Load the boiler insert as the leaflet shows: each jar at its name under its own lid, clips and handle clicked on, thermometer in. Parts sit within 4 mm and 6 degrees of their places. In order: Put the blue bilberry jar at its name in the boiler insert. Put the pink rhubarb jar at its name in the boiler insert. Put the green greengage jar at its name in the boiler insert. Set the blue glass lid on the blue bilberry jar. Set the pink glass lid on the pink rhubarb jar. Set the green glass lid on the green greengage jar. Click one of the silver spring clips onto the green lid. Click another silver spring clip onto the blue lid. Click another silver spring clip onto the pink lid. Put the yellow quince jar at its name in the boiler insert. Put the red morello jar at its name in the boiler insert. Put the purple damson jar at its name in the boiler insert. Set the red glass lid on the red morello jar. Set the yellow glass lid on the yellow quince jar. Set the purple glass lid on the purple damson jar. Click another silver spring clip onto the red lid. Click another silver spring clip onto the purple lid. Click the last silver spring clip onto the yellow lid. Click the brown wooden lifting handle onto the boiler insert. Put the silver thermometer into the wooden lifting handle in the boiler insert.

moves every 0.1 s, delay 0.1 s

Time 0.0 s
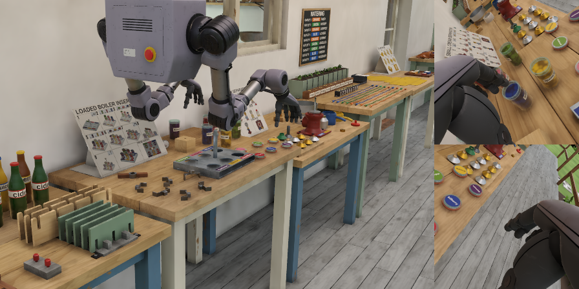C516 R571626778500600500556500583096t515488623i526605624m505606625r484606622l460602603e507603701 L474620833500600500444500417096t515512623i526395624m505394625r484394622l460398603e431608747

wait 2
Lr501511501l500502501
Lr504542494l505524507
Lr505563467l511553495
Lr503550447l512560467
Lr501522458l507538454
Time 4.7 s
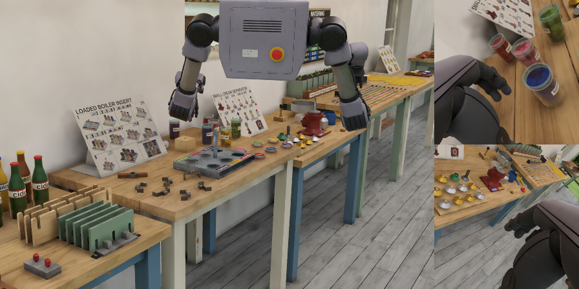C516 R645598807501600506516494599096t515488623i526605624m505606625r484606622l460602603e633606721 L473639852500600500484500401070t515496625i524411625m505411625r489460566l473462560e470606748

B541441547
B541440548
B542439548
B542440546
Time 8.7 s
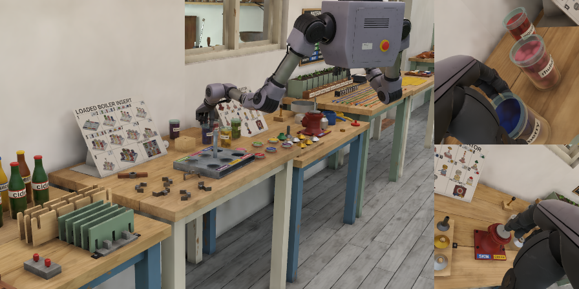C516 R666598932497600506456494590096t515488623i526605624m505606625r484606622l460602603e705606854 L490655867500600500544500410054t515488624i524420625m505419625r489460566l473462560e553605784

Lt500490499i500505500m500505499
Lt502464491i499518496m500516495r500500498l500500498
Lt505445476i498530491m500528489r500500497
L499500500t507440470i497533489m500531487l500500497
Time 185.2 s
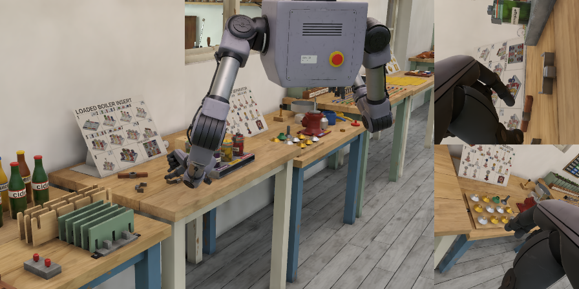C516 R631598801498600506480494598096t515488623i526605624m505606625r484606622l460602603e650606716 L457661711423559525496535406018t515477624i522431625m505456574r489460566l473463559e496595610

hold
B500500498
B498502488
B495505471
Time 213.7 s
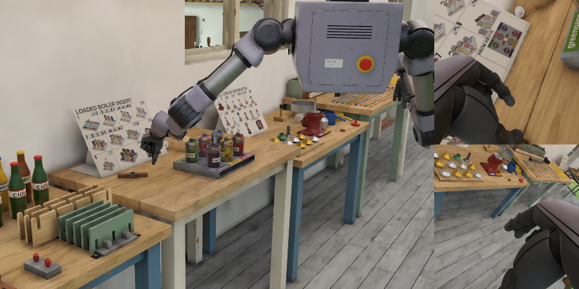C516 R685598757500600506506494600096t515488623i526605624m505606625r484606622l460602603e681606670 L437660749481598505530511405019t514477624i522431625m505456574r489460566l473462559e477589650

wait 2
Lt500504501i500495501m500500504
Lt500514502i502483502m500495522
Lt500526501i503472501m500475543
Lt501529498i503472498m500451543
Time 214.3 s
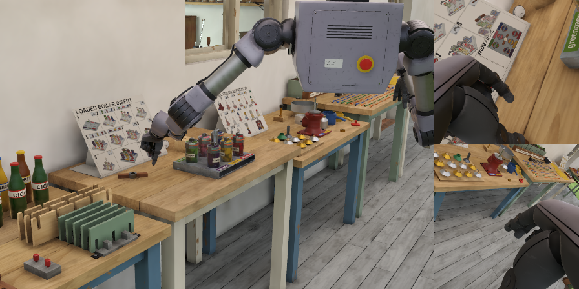C516 R685598757500600506507494600096t515488623i526605624m505606625r484606622l460602603e681606670 L437660749481598505530511405034t514486626i524419628m505455589r489460566l473462559e477589650

Lt501522497i502481496m500449527
Lm500464507
Lt500504499m500481501
hold
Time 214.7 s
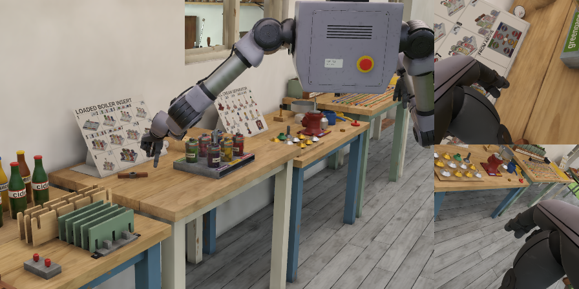C516 R685598757500600506507494600096t515488623i526605624m505606625r484606622l460602603e681606670 L437660749481598505530511405096t515512623i526398625m505400625r489460566l473462559e477589650

L497501499500499499500t500498500i500499500m500504500
L483504494499496495500t500495501i500503500m500510500
L468507489498493491500t500492501i499507500m500511500
L463508487498493490500t500491501i499510500m500510500
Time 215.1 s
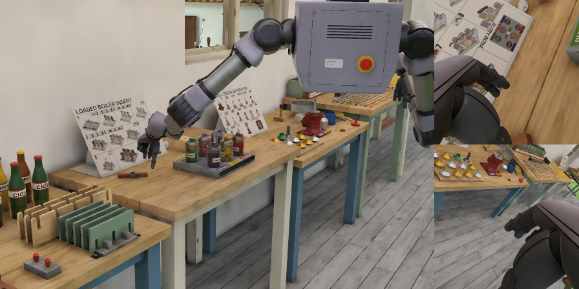C516 R685598757500600506506494600096t515488623i526605624m505606625r484606622l460602603e681606670 L430662746488599503536507407089t515507624i525402626m505404625r489460566l473462559e475587652

L467508488498493491500t500490501i499510500m500510500
L474507490499494492500t500490500i499510500m500511500
L481504494499496495500t500489500i499510500m500511500
L490502497499498498500t500489500i499510500m500510500
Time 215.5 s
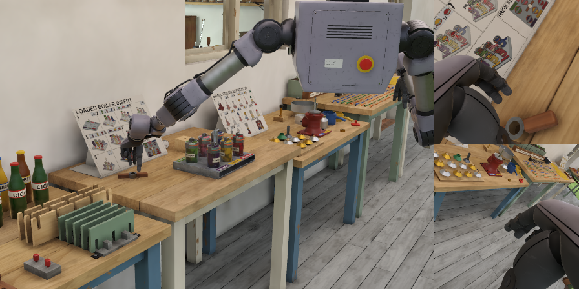C516 R685598757500600506506494600096t515488623i526605624m505606625r484606622l460602603e681606670 L419665742499600501544501410063t515494625i524415626m505418626r489460566l473462559e473584659

L497501499t500489500i499509500m500505500
Lt500491500i500504500m500503500
Lt500497500i500503500
Lt500502500
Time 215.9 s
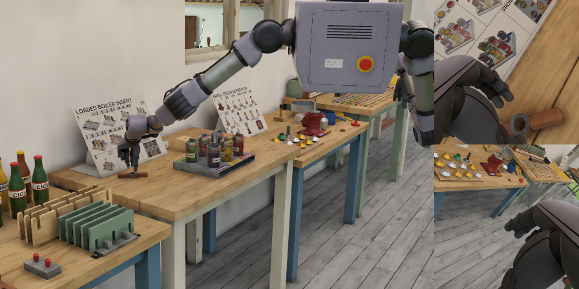C516 R685598757500600506506494600096t515488623i526605624m505606625r484606622l460602603e681606670 L418665741500600500545500411046t515484625i523423626m505423625r489460566l473462559e473584660

Lt500497499i500504499m500503499r500500499
L500502500t500499500m500502500r500500501
L500513500t500495500i500505500m500505500r500500501
L500524501500500499500t500496500i500504500m500504500
L502519501t500495500i500504500m500505500
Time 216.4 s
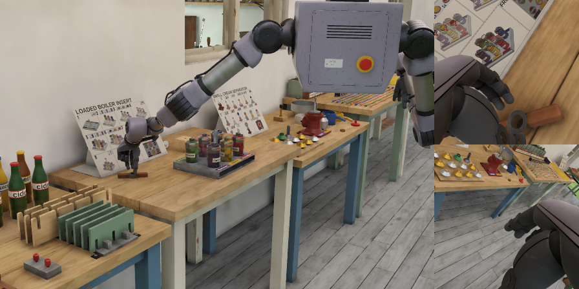C516 R685599757500600506507494600096t515488623i526605624m505606625r484606622l460602603e681606670 L418669741500600500545500411039t515482624i523428625m505427625r489460567l473462559e475585662

L501509501t500496500i500505500m500505500r500500499
L499503499t499496500m500505500
Lt499496500i500504500m500505500
Lt500495500i500505500m500502500
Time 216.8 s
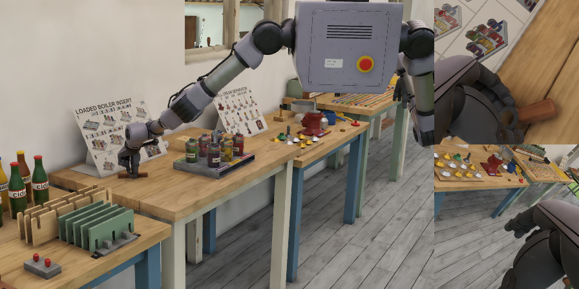C516 R685598757500600506506494600096t515488623i526605624m505606625r484606622l460602603e681606670 L418673741501600500545500411029t515477624i522433625m505433625r489460566l473462559e478588667

Lt500501500m500499500
Lt501489498i500505499m500506498
L500501500t504465487i499515494m500517492r500500498l500500498
Lt505459483i499518493m500519491r500500497
Lt505458481i498520492m500520491r500500497l500500497
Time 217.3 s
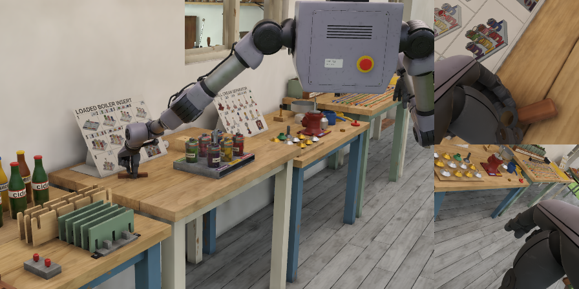C516 R685598757500600506507494600096t515488623i526605624m505606625r484606622l460602603e681606670 L418673741500600500545500411024t515474624i522436625m505435625r489460565l473462558e478588667

Lt505456478i498522491m500521490r500500497
L500499500m500522490r500500497l500500498
L500495500r500500497l500500498
L501488502m500523489r500499497l500500498
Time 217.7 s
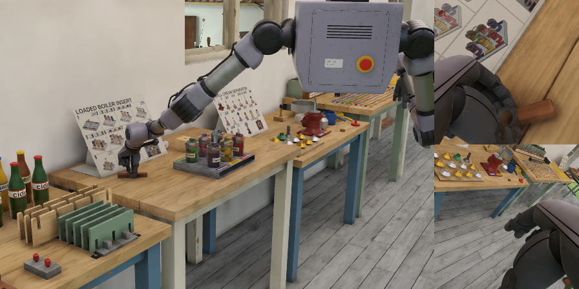C516 R685598757500600506506494600096t515488623i526605624m505606625r484606622l460602603e681606670 L418673741501600500545500411023t513473624i522436625m505434625r489460560l473462555e477587666

L509478513
L518471525500499500500t508458479r500499497l500499498
L524473534500497500500t509455476i498523490m500525487r500499498l500499498
L526477537500494500500t510451471i498526488m500527485l500499498
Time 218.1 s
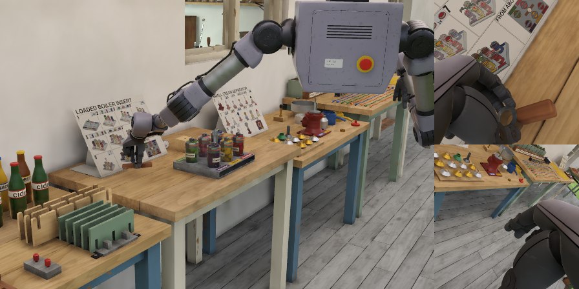C516 R685598757500600506507494600096t515488623i526605624m505606625r484606622l460602603e681606670 L425662751500600500547500412023t514473624i522436625m505434625r488458557l473461553e476587663

L529479540500490500500t510447466i498529486m500530483r500499499
L529481539500487500500t510445463i497531485m500531482r500499499l500499499
L532480539500486500500
L534480537500486500500l500499499
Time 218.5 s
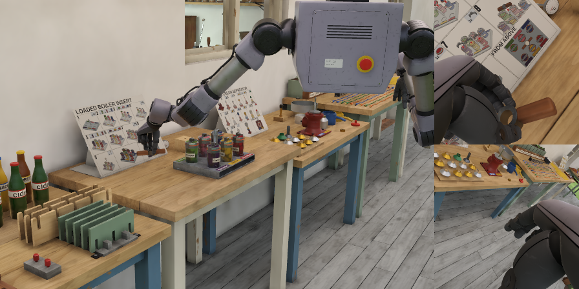C516 R685598757500600506507494600096t515488623i526605624m505606625r484606622l460602603e681606670 L436654766500600500560500420022t514472624i522436625m505434625r488457556l472461551e482591671

L537480532500487500500
L540481528500487500500
L543481524500486500500
L545480520499486500500
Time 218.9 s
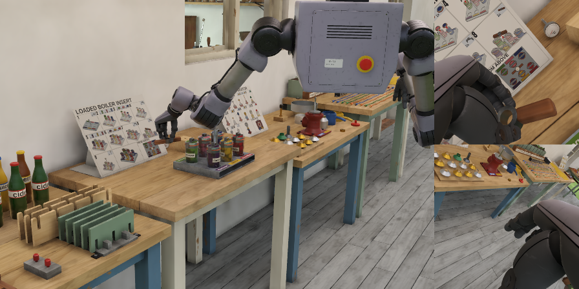C516 R685598757500600506507494600096t515488623i526605624m505606625r484606622l460602603e681606670 L453645779501600500575500434022t514472624i522436625m505434625r488457556l472460551e495596683

L546480514499487500500
L547481509500487500500
L550482506500486500500
L549484504499487500500
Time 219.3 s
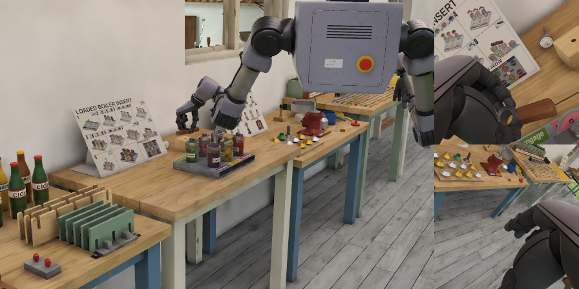C516 R685598757500600506507494600096t515488623i526605624m505606625r484606622l460602603e681606670 L473637785500600501587500451022t514472624i522436625m505434625r488457556l472460551e510600692

L550485503499487500500
L549488502499488500500
L541496502499492500500
L528503502
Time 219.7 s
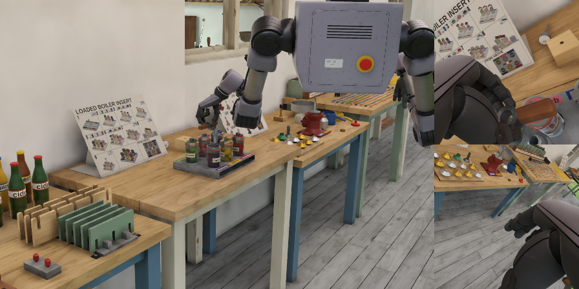C516 R685598757500600506507494600096t515488623i526605624m505606625r484606622l460602603e681606670 L495630786500600500595500469022t514472624i522436625m505434625r488457556l472460551e528601699

L514504500
L505502500500500499500
hold
hold
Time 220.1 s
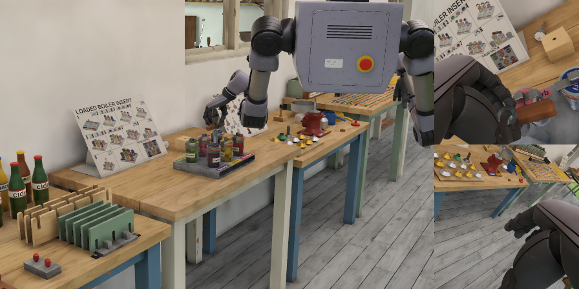C516 R685598757500600506506494600096t515488623i526605624m505606625r484606622l460602603e681606670 L500632786501600500596499470022t514472624i522436625m505434625r488457556l472460551e534601700

L500504500500499501500
L501509500500498503500
L501512499
L500511499
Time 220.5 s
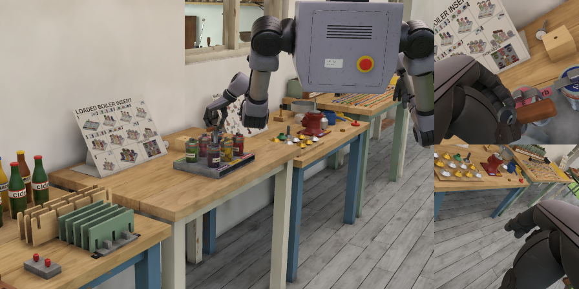C516 R685598757500600506507494600096t515488623i526605624m505606625r484606622l460602603e681606670 L501635786498600500596502472022t514472624i522436625m505434625r488457556l472460551e536602699

L499507500
L499502500500499500500
L500500500
hold
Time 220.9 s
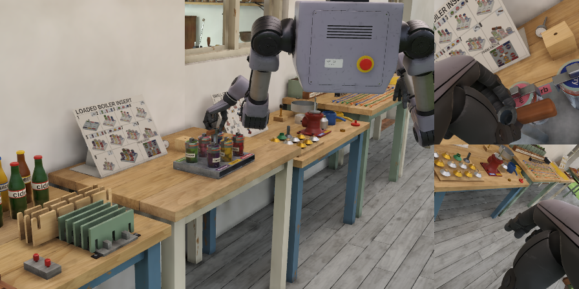C516 R685598757500600506507494600096t515488623i526605624m505606625r484606622l460602603e681606670 L500637786498600500596502473022t514472624i522436625m505434625r488457556l472460551e536602699

hold
L500500500t512446463
L500501500
L500505499
L501509498t509450470i498529487m500528484
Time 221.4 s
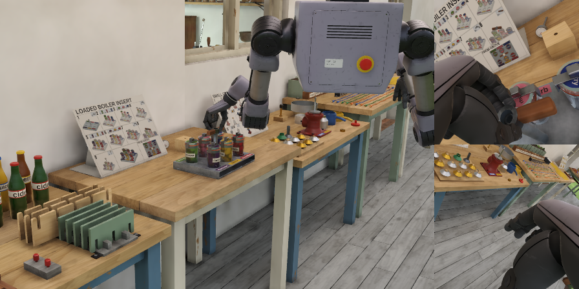C516 R685598757500600506506494600096t515488623i526605624m505606625r484606622l460602603e681606670 L500637786498600500596502473022t516472624i522435625m505434625r488457556l472460551e536602699

L502510498t507456477i498525489m500525487r500499499
L502512497t507454474i498526488
L503514496t508449469i498529486m500528485
L503514496498500499500t507445463i498530486m500529484r500500501
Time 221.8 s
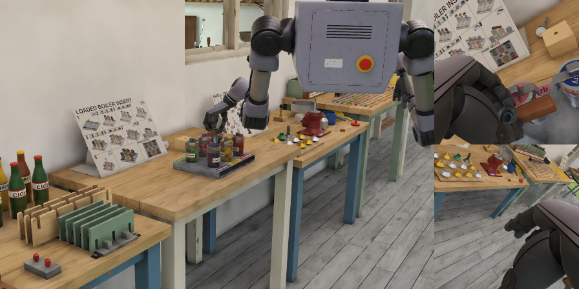C516 R685598757500600507506493600096t515488623i526605624m505606625r484606622l460602603e681606670 L500638786497600501596503473022t517473624i522436625m505435625r488456555l472460551e536602698

L503509497
L502504498499500499500
L501500500
L500496501500501500500
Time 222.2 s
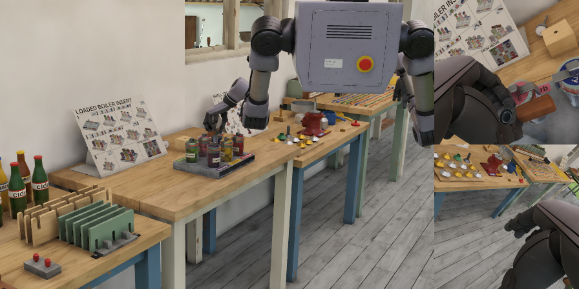C516 R685599757500600506507494600096t515488623i526605624m505606625r484606622l460602603e681606670 L500638786498600500596502473022t516472624i522436625m505435625r488456556l472460551e536602698

L500495501
hold
hold
Lt503468487i499517494m500516493
L500495501t500499500i500501500m500501500
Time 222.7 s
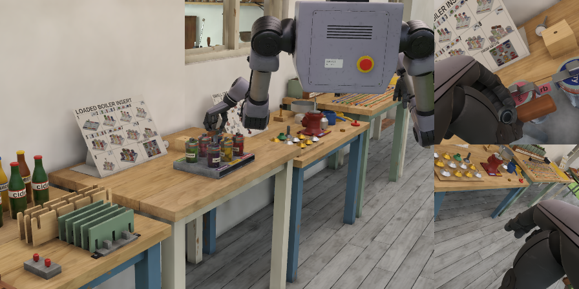C516 R685598757500600506507494600096t515488623i526605624m505606625r484606622l460602603e681606670 L500638786497600500596502473022t516472624i522435625m505435625r488456556l472460551e536602699

Lt500501500i500499500m500499500
hold
Lt500499499i500500499m500500499
L500498500t500500499i500499499m500500499
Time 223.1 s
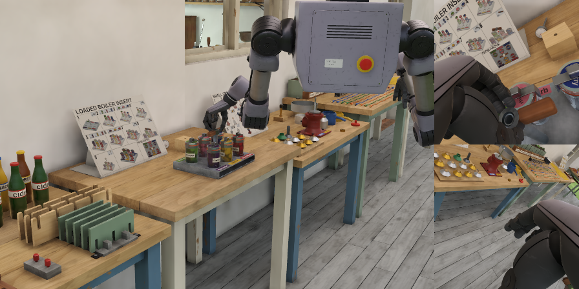C516 R685598757500600506507494600096t515488623i526605624m505606625r484606622l460602603e681606670 L500637786497600500596502472028t516475624i522434625m505432626r488456556l472460551e536602699

L500491500t500503499i500495500m500497499
L501484500500501500500t500507500i501491500m500492499r500502504l500501504
L504485502499507501500t499508501i501490501m500490500r500503506l501503505
L507490505497514502500t499505501i501495500m500494500r500503507l501502506
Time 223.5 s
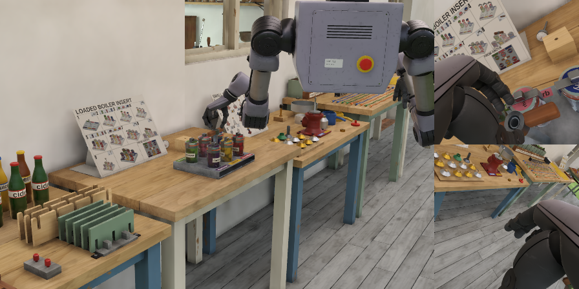C516 R685598757500600506507494600096t515488623i526605624m505606625r484606622l460602603e681606670 L501632786497600500595503470038t516480623i523427625m505426625r488458558l472461553e536602699

L509493506496516503500i500499500m500499500r500501505l500501505
L509493506496517504500r500500504
L509493506497517503500t500499500l500500502
L509493506497517503500r500500502
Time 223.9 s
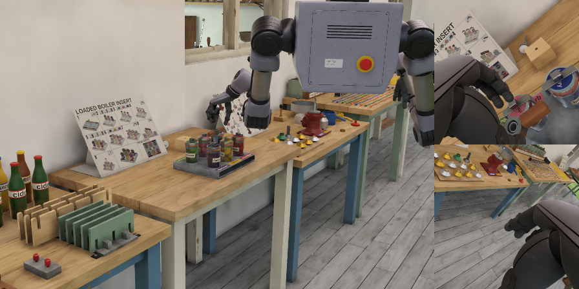C516 R685598757500600506507494600096t515488623i526605624m505606625r484606622l460602603e681606670 L505628789491600496583505445045t515483624i523424625m505423625r489459565l473462559e538602699

L509492506497517503500
L509492506497517503500
L509493506497517503500
L509492506497517503500
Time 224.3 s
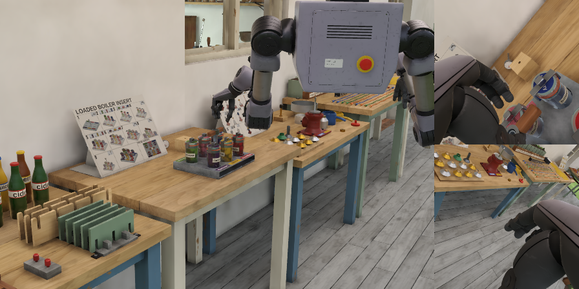C516 R685598757500600506507494600096t515488623i526605624m505606625r484606622l460602603e681606670 L508625792485599494566505425044t515482624i523424625m505423625r489460566l473463559e539602699

L509492505497517503500
L509493505497516503500
L508495504497513503500
L506495504498510502500
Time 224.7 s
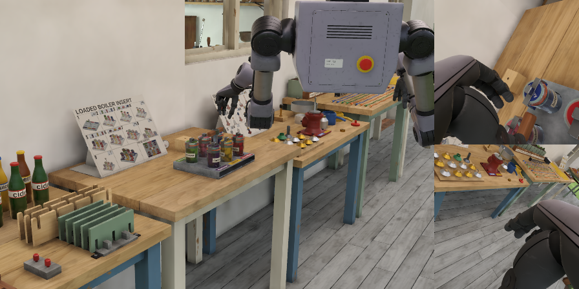C516 R685598757500600506507494600096t515488623i526605624m505606625r484606622l460602603e681606670 L512622794479598493548504412044t515482624i523424625m505423625r489460566l473463559e540602699

L502497502499506501500
L500499501
L500500500
hold
Lm500501501
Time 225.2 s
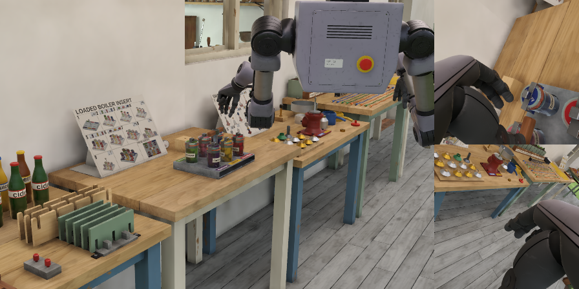C516 R685598757500600506507494600096t515488623i526605624m505606625r484606622l460602603e681606670 L513621794477597494541504409044t515482624i523424625m505423625r489460566l473463559e541602700

Lt500503501i501496501m500505499
Lt500512501i501486502m500517488
Lt500522501i502477501m500529470
Lt500525498i502477498m500525460
Lt500518497m500514468
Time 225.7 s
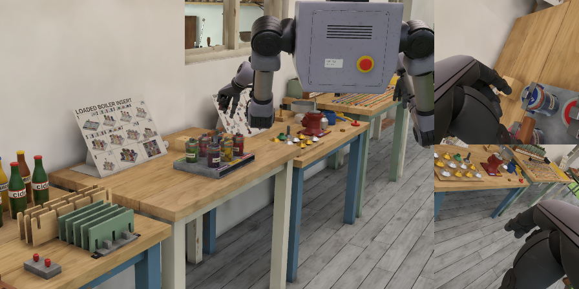C516 R685598757500600506507494600096t515488623i526605624m505606625r484606622l460602603e681606670 L513621794477597494542504409058t515500626i525404627m505449603r489460566l473463559e541602700

Lm500504480
hold
Lm500500495
B501501500
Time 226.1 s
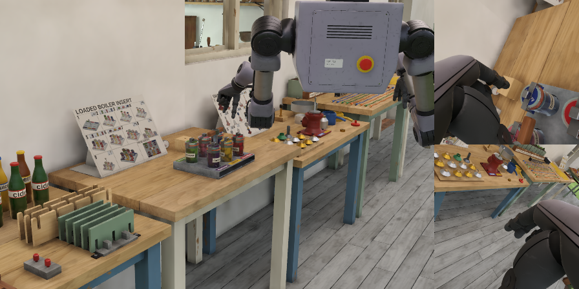C516 R685598757500600506507494600096t515488623i526605624m505606625r484606622l460602603e681606670 L513621794477597494542504409070t515512623i526398626m505456576r489460566l473463559e541602700

B504505500
B509512500
B516522500
B523530500
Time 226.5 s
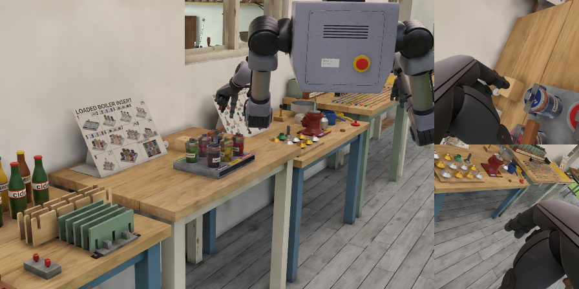C516 R682598760500600506506494600096t515488623i526605624m505606625r484606622l460602603e679606672 L510621797477597494542504409070t515512623i526398626m505456574r489460566l473463559e538602702

B528537500
B532543500
B536548500
B538550500
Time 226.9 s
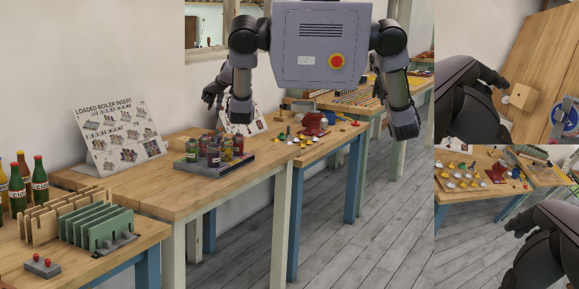C516 R665598774500600506507494600096t515488623i526605624m505606625r484606622l460602603e664606685 L493621811477597494542504409070t515512623i526398626m505456574r489460566l473463559e523602714

B540552500
B539552500
B537550500
B534546500
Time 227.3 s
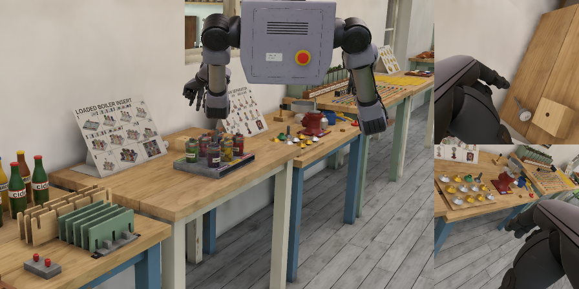C516 R641598795500600506506494600096t515488623i526605624m505606625r484606622l460602603e637606708 L468621832477597494542504409070t515512623i526398626m505456574r489460566l473463559e497602738

B531540500
B527535500
B522529500
B515520500
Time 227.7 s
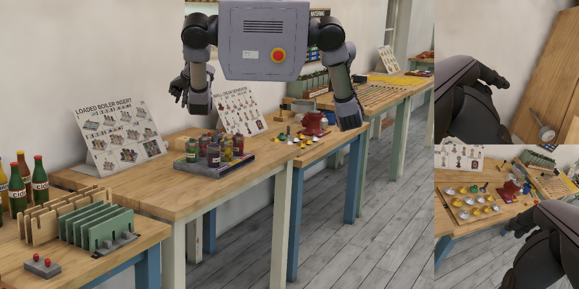C516 R627598807500600507507493600096t515488623i526605624m505606625r484606622l460602603e625606719 L455621844477597494542504409070t515512623i526398626m505456574r489460566l473463559e485602748

B508511500
hold
hold
hold
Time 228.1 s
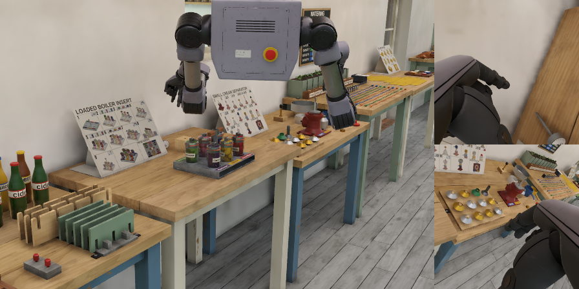C516 R623598810500600506507494600096t515488623i526605624m505606625r484606622l460602603e619606724 L451621848477597494542504409070t515512623i526398626m505456574r489460566l473463559e479602753

hold
hold
hold
L499508500498508501500t500499501i500499500
L498516499497515503500t500495501i500503500
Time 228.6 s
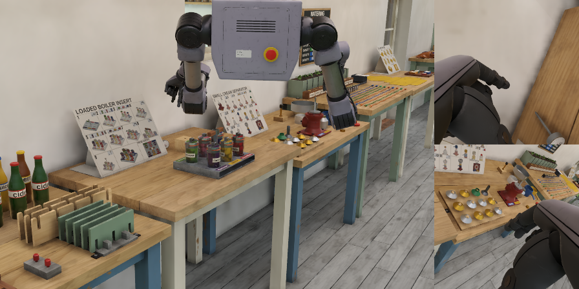C516 R623598810500600506506494600096t515488623i526605624m505606625r484606622l460602603e619606723 L451621847477597494542504409070t515512623i526398626m505456574r489460566l473463559e479602753

L498520498496518504500t500492501i499507500
L499520498496519503500t500489501i499509500
L497518499497518503500t500489501i499510500
L497518499497518503500t500491501i499510500
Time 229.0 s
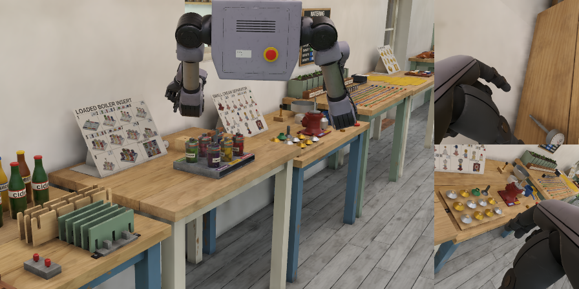C516 R623598810500600506506494600096t515488623i526605624m505606625r484606622l460602603e619606723 L450629847470595495514499401057t515504624i525407626m505456574r489460566l473463559e474604748

L497519499497518503500i499510500
L497519498496518503500t500498498i500503500
L497519498496518504500t500495499i500503500
L496519499497519504500t500496500i500500499
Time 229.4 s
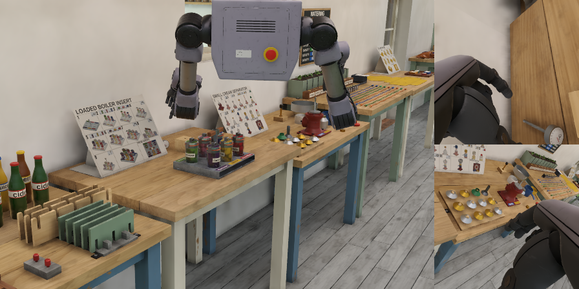C516 R623598810500600506506494600096t515488623i526605624m505606625r484606622l460602603e619606723 L449637847465594498490494401044t515496625i524417626m505456574r489460566l473463559e471605746

L495519499497518503500t501486500i499517498m500500499r500500499l500500499
L495518498496518503500t500501500i500501500m500501500r500501500l500500501
L495518499496518503500t500500499m500501500l500500501
L495518499496518503500t499502500i500493501m500500501
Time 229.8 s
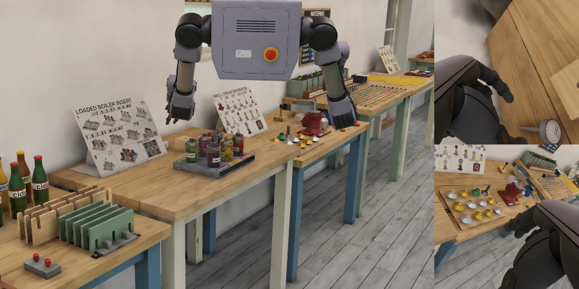C516 R623598810500600506506494600096t515488623i526605624m505606625r484606622l460602603e619606723 L446645846460592504463488408030t516487625i523426625m505456574r489460566l473463559e467605745

L494518498496518503500
L494517499497518503500i500499500
L494518499497519503500
L492518499496518503500
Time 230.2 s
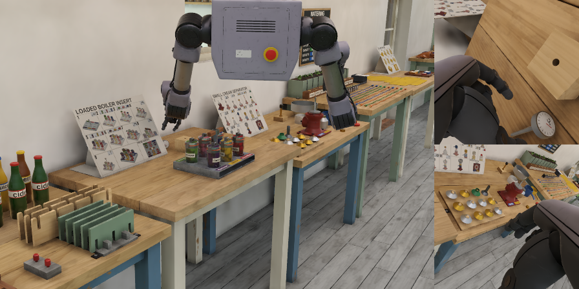C516 R623598810500600506506494600096t515488623i526605624m505606625r484606622l460602603e619606723 L444653846458590510440480422036t515489625i524419626m505457575r489460566l473463560e463604746

L491519499497512502500
L491518499499506501500
L494511498
L497503499
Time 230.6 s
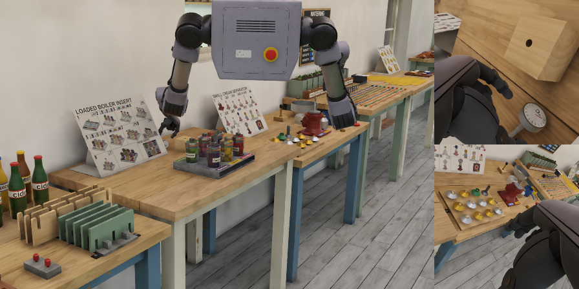C516 R623598810500600506507494600096t515488623i526605624m505606625r484606622l460602603e619606723 L440661846457589514428475436036t515489625i524418626m505457575r489460566l473463560e460602748

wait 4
L501500500
hold
L501500500
hold
hold
